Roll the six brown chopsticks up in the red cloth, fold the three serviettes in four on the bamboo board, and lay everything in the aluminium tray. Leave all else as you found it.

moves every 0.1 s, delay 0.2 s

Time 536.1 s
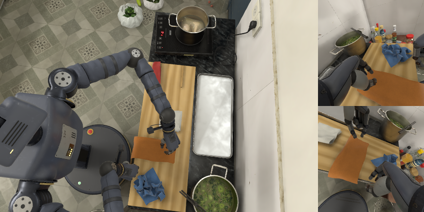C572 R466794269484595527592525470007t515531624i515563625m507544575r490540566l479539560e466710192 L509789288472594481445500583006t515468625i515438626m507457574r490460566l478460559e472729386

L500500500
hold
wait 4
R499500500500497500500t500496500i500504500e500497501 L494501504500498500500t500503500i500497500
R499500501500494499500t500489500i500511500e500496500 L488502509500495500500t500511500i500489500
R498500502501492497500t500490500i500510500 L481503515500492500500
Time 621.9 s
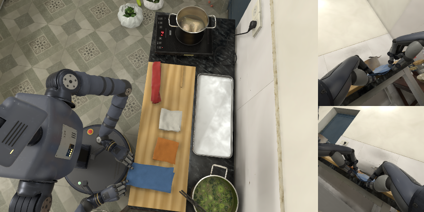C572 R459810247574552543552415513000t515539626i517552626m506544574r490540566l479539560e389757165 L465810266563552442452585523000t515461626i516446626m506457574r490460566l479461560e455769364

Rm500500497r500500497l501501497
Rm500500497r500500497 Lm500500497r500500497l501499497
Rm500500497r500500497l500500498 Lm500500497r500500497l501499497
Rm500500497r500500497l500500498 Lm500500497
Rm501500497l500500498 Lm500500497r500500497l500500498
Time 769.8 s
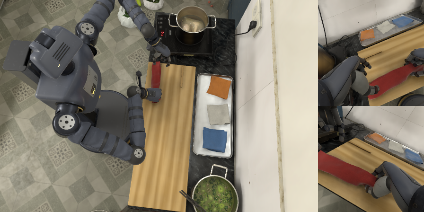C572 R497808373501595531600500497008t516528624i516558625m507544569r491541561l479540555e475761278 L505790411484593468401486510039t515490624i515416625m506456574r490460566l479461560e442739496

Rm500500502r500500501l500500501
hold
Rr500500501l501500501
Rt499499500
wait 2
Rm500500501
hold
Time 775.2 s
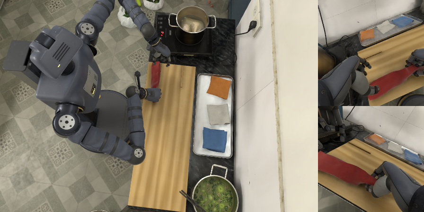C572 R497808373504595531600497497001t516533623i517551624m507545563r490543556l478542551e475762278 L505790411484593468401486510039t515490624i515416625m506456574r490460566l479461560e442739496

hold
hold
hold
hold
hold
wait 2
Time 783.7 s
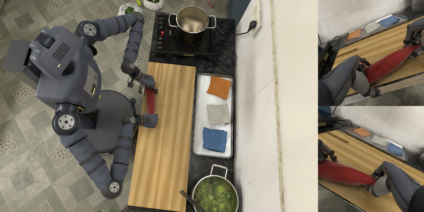C572 R492808336504595531600497497001t515532624i517552625m507544567r490541560l479540555e451752243 L487809374500596471400500499054t515500624i515406625m506456574r490460566l479461560e469767468

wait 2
Rt501505499
Lt500499500i500502500
Ri501496498 L501500500t500495500i500506500
Li500506500
Ri501495499m500500499l500500499 L502500500t500495500i500506500
Rt501506499 L504500499500500499500t500495500i500506500
Rr500500499 L504500499t500495500i500506500
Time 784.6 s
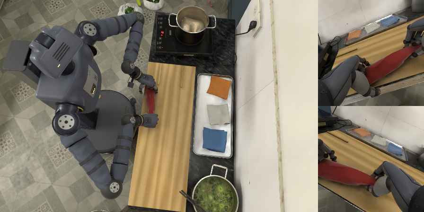C572 R492808336504595531600497497001t515532624i517552625m507544568r490541560l479540555e451752243 L487809374500596471400500499048t515497624i515411625m506456574r490460566l479461560e469766469

Rt501507499i501494498 L504500500t500495500i500506500
Ri501493498 L504500500500500499500t500496500i500505500
Ri501495498 L503500500t500496500i500505500
Ri501494498 Lt500496500i500505500
Rm500500501r500500501 L501500500t500501500i500505500
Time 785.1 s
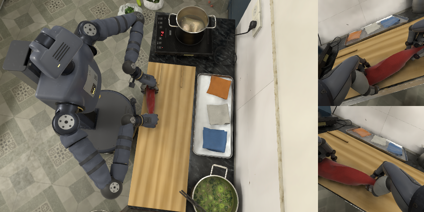C572 R492808336504595531600497497000t515532625i517552626m507544566r490541559l478540554e451752243 L489809374502596471400501499037t515490624i515419625m506456574r490460566l479461560e469766468

Rt501510498i500494498l501500501 L502500500i500505500
L503501500500500499500i500505500
Rm500500501 L503501499i500504500
Ri501495498 L503500499i500504500
L503501499t500498500i500504500
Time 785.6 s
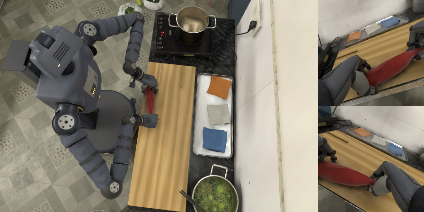C572 R492808336504595531600497497000t514531625i517550625m507544567r490541560l479540554e451752243 L490809373502596471400502499036t515492624i515427625m506456574r490460566l479461560e469766468

Ri501494498 L503501500500500499500i500504500
Rt502512498 L502501500t501498500i500504500
L502501500i500504500
Li500505500
Li500505500
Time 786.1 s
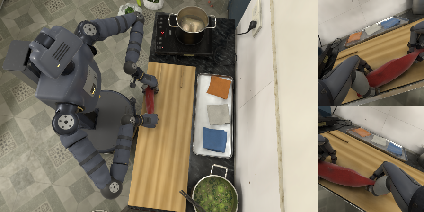C572 R492808336504595531600497497001t514530625i517549625m507544567r490541560l479540554e451752243 L491809373503596471400503499037t514496624i515432625m506456574r490460566l479461560e469766468

L501501500i500505500
Lt501496501i501506500
Li501507500
Lt501496500i501507499
Lt501498500i500507499
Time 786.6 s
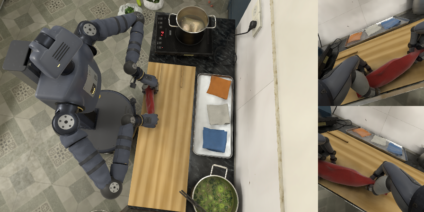C572 R492808336504595531600497497000t514532626i517550625m507544567r490541560l479540554e451752243 L492809373504596471400504499036t514498624i515436626m506456574r490460566l479461560e469766468

Lt501499500i500507500
hold
Li501506499
Li501507498
Lt500492500i501507498r500500499l500500499
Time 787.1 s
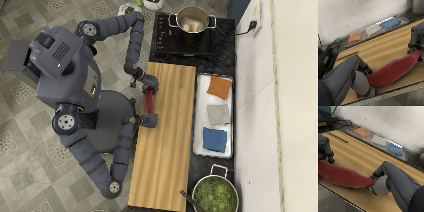C572 R492808336504595531600497497000t514532626i517550625m507544567r490541560l479540554e451752243 L492809373503596471400503499032t515498624i516445626m506456574r490460566l479461560e470766468

Rt502511497i501492497 Lt500488500i501508497m500500497r500500497l500500498
Rt502512497 Lt500487500i501507497l501500497
Rm500500499r499500499l500500499 Lt500486500i501507497m500500497r500500497
Rt502513497i501492497 Lt501487500m500500497r500500497l501499497
Lm500500497r500500497
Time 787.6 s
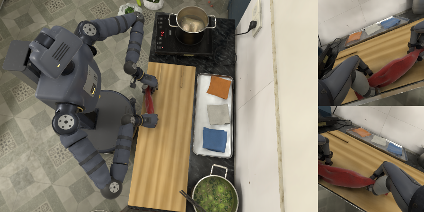C572 R492807336504595531600497497000t513531626i517549625m507544567r490541560l479540555e451752243 L491809373503596471400503500025t515496624i518456623m506456572r490460564l479461558e469766468

Rt502512497i501493498 Lm500500497r500500497l500500498
Rm500500501l500500501 Lm500500497r500500497l500500498
Rr500500501 Lt500487500m500500497l500500498
Lm500500497r500499497l500499498
Lm500500497l500499498
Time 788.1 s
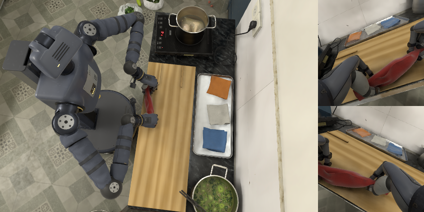C572 R492807336504595531600497497000t513532626i517549625m507544566r490541559l478540554e451752243 L491809373502596471400502500022t515495624i518459622m506456567r490460560l479461554e469766468

Lt501487500m500499498
Lm500499498r500499499l500499499
Rm500500501 Lt501486500i500502500l500499499
Lr500499499
Lt501484499r499499499
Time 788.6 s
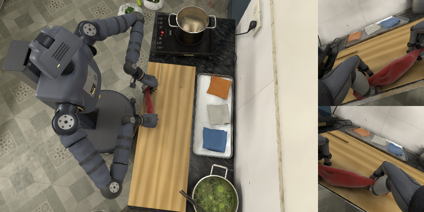C572 R492808336504595531600497497000t513532625i517550625m507544567r490541560l478540555e451752243 L491809373502596471400502500022t515495624i518459622m506455563r490459557l478459551e469766468

Lr499498499
hold
Lr500499500
Lt501485499
hold
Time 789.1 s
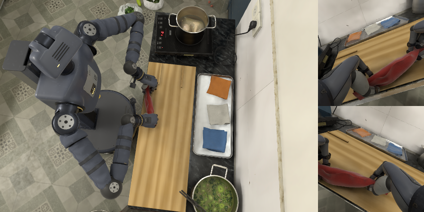C572 R492807336504595531600497497000t513532625i517550625m507544568r490541560l478540555e451752243 L491809373502596471400502500019t515493624i519462621m506455562r490457556l478458551e469766468

hold
Rt503512497i502491497 Lt501485499
Rm500500499r500500499l501500499
hold
hold
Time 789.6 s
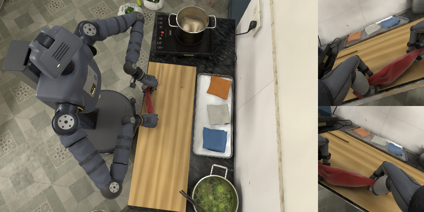C572 R492807336504595531600497497000t513533625i517550625m507544568r490541560l478540555e451752243 L491809373502596471400502500018t515492624i519462621m506455562r490457556l478458551e469766468

Rt502511497i500493497
Rt502510498
L503500500500500500500
Rt503512497i501492497 L502499500500500501500
Rt503512497i501494498 L502498500500499502500
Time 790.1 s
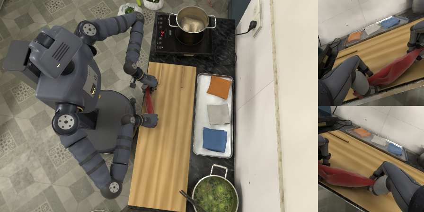C572 R492807336504595531600497497000t513532625i517549625m507544566r490541559l479540554e451752242 L491809373502596471400502500018t515492624i519462621m506455562r490457556l478458551e469766468

Rt503513497i501493498 L501498500500499503500t501486499
Ri501493497 L501498500500500502500
Rt503513497
Rr500501499 Lt501491499
Rt502511497i501492497r500501500 Lt500495500i500499500m500500501l501500501
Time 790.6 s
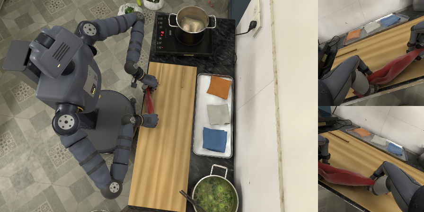C572 R492808336504595531600497497000t513532625i517549625m507544566r490541559l479540554e451752242 L491809373498596471400498499012t515484624i519460621m506455562r490457556l478458551e470766468

Rt503512497 Lt500498500i500498501m500501503r500501502l501501502
Lt500497500m500501504r500501503l501501503
Rr500500499 Lr500501503
Lm500500502r500501502
Rm500500499 Lm500500502l500500501
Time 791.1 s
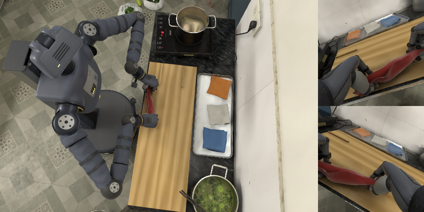C572 R492808336504595531600497497000t513533625i517550625m507544566r490542559l479540554e451752242 L491808373498596471400498499010t515482624i518457623m506456565r490458558l479459552e470765468

hold
hold
Rt502509498i501492498m500500501
Rr500500501
Rl500500501 Lr500500501
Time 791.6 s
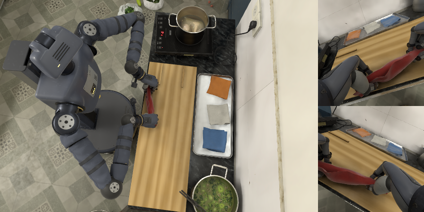C572 R492808336504595531600497497000t513533625i517550625m507544566r490542559l479540554e451752242 L491808373498596471400498499009t515481624i518456623m506456568r490459560l478459554e470765468

Rm499500501
Rr500500501
Rm500500501
hold
hold
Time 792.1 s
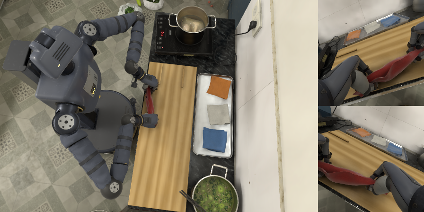C572 R492808336504595531600497497001t513532626i517551625m506544567r490542560l478540554e451752242 L491808373498596471400498499009t515481624i518456623m506456568r490459561l478459554e470765468

hold
hold
hold
hold
hold
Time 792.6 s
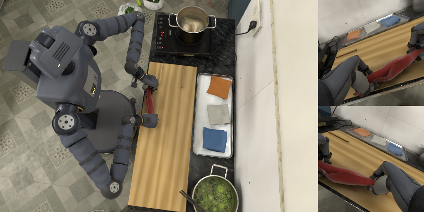C572 R492808336504595531600497497000t513532626i517550625m507544567r490542560l478540554e451752242 L491808373498596471400498499010t515481624i518456623m506456568r490459561l478459554e470765468

hold
hold
hold
hold
hold
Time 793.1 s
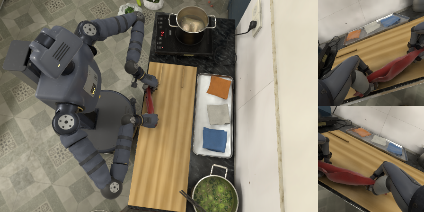C572 R492808336504595531600497497000t513532626i517549625m507544567r490542560l478540554e451752243 L491808373498596471400498499009t515481624i518456623m506456568r490459561l478459554e470765468

hold
hold
hold
hold
hold
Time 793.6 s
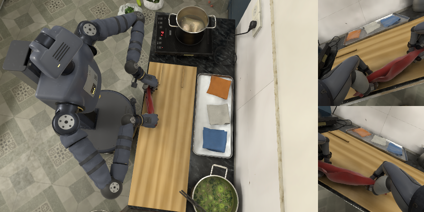C572 R492808336504595531600497497000t513532626i517549625m507544567r490542560l478540554e451752243 L491808373498596471400498499009t515481624i518456623m506456568r490459561l478459554e470765468

hold
hold
R501497500 L501497500
R502494499499500502500 L502494500500500499500
R504492499499500503500 L505492500499500499500
R506490499500500503500 L507491500
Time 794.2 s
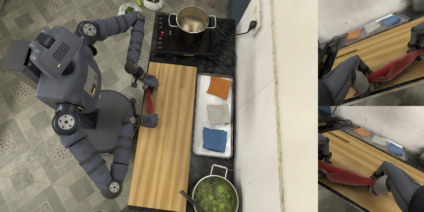C572 R493807336504595531600497497000t513532626i517549625m507544567r490542560l478540554e452752242 L491808373498596471400498499009t515481624i518456623m506456568r490459561l478459554e470765468

R506489499500500502500 L508490500
R506490498500501502500 L508490499500501501500
R506490498500501502500 L509491498500501502500e506489500
R507491498500501502500 L510492499500501502500
R508492499 L510492499500501501500
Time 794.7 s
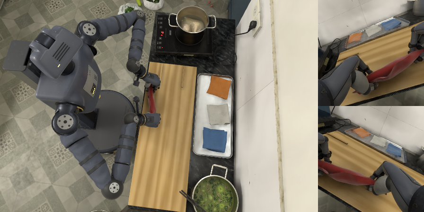C572 R495802335500595530600502496000t513532626i517549625m507544567r490542560l478540554e453748243 L495803373498595470400498500009t515480624i518456623m506456568r490459561l478459554e471763469

R507493499500501502500 L511493499500501501500
R508494499 L512494498500502502500
R509495499501501501500 L512496498500502502500
R509496499501501502500 L512496499500502501500
R508496498500501502500e504493503 L513496499500502501500
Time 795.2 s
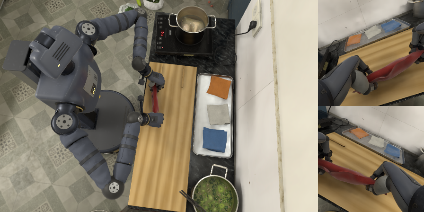C572 R499798335497595530600505494000t513532626i517549625m507544567r490542560l478540554e455744243 L500799372495595470400495502009t515480624i518456623m506456568r490459561l478459554e474758468

R509496498500501501500e503493501 L513496499500501502500
R509496499500501501500 L512496499500501502500
R507497499500501501500 L510496499500501501500
R504497499500501501500 L507497499
R502498499 L503498499500501500500
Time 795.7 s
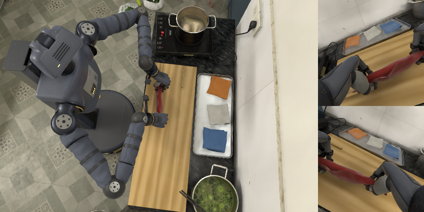C572 R504796334495595531599508492000t513531626i517549625m507544567r490542560l478540554e456742244 L507797372491595471400492505009t515480624i518456623m506456568r490459561l478459554e475756467

L501499500
hold
hold
hold
hold
